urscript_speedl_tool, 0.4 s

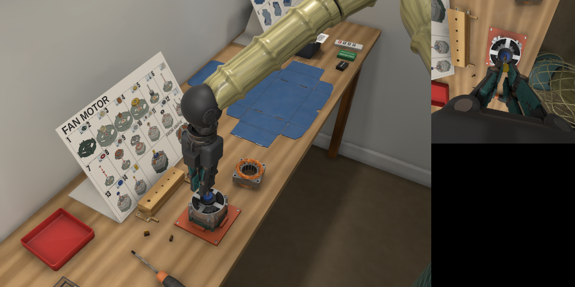R -27 757 686, -1 100 0, 82 1 -58, 12. Camera 921, 0 68 74, 100 0 0

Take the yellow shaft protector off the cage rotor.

speedl(in_tool([-0.133, 0.043, 0.107, 0.00, -0.01, -1.25]), a=5)
rq_move(255)
